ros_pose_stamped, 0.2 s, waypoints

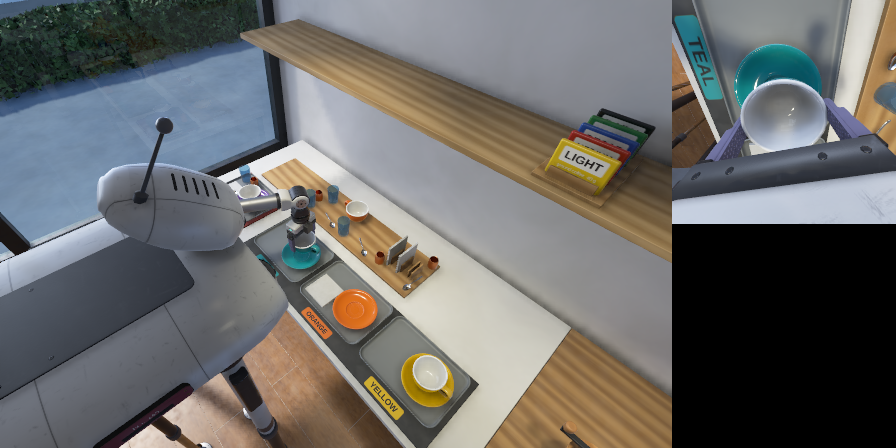R 574 258 110, 0 0 -100, 98 18 0, 101. Base. Camera 88 -490 1123, 46 52 -72, 76 -65 1
pose: {position: {x: 0.5742, y: 0.2579, z: 0.1102}, orientation: {x: 0.641, y: 0.768, z: -0.001, w: 0.001}}
gripper: {position: 0.1011}
base: {forward: 0.0000, left: 0.0000, turn_left: 0.000}

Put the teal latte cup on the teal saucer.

pose: {position: {x: 0.5661, y: 0.2623, z: 0.0889}, orientation: {x: 0.701, y: 0.713, z: -0.004, w: -0.002}}
gripper: {position: 0.0912}
base: {forward: 0.0000, left: 0.0003, turn_left: 0.000}
